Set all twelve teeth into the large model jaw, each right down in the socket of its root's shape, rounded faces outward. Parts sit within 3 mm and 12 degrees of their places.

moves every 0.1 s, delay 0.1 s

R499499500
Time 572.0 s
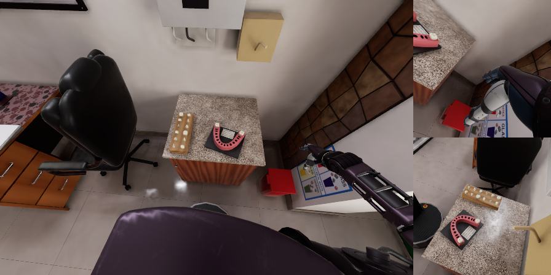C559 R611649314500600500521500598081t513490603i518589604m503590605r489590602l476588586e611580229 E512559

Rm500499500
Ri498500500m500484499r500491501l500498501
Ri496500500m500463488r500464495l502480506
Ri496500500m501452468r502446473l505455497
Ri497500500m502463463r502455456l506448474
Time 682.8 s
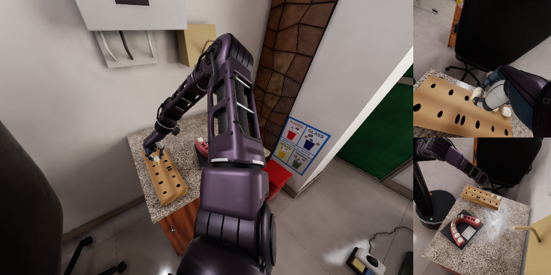C539 R450601346504599485404500473009t513525604i513555605m506538553r492535548l482534543e511516335 E431539

R536499518499550499500
R536501518500551499500
R536500518500551499500
R536499518500550499500
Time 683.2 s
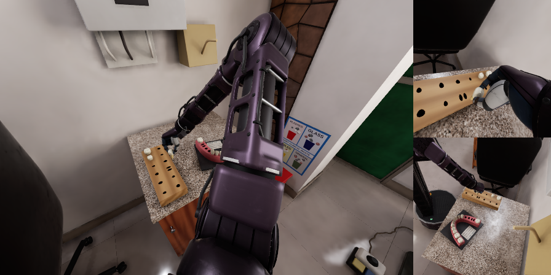C539 R465600353493599486409500542009t513525604i513555605m506538553r492535548l482534543e526509327 E431539

R536500518500551499500
R535500518501551499500
R535500518501551499500e507498495
R534500518500550499500e497497498
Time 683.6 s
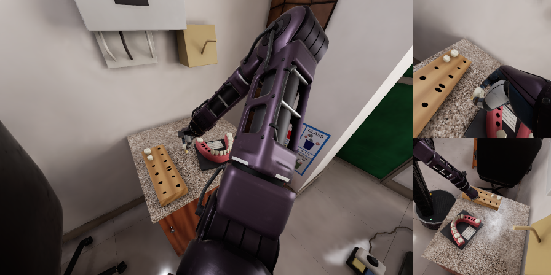C539 R479600361485599493459500591009t513525604i513555605m506538553r492535548l482534543e535508323 E431539

R534500518500551499500e490497501
R534500518500551499500e486498504
R533499518501550499500e483499507
R531500517500547498500
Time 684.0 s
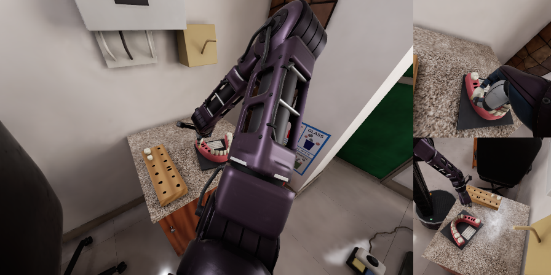C539 R493600368484599504528501596009t513525604i513555605m506538553r492535548l482534543e534506322 E431539

R524504514500539499500
R517507510500528499500
R508505505501515499500
hold
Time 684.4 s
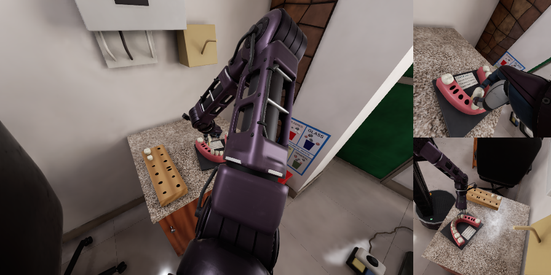C539 R503602374488599510570501572009t513525604i513555605m506538553r492535548l482534543e529508326 E431539

hold
hold
hold
hold
R500508499499500502500
